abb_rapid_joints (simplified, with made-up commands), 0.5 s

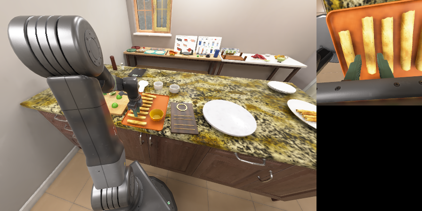R joints 34 24 99 0 57 -68, 360 -283 125, 0 0 -100, 56 -83 0, 31. Torso joints 435. Base. Head -42 42. Camera -107 -57 643, 55 -50 -67, -67 -74 0
MoveAbsJ [34.1,24.4,98.8,-0.3,56.8,-68.1], v10, fine, tool0;
g_MoveTo 31.2;
Set_torso [434.7];
Set_base [0.0,0.0,0.0];
Set_head [-41.9,42.0];

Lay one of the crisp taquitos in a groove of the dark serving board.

MoveAbsJ [33.7,27.7,100.4,-0.3,51.8,-67.6], v80, fine, tool0;
Set_base [-0.2,-0.1,0.0];
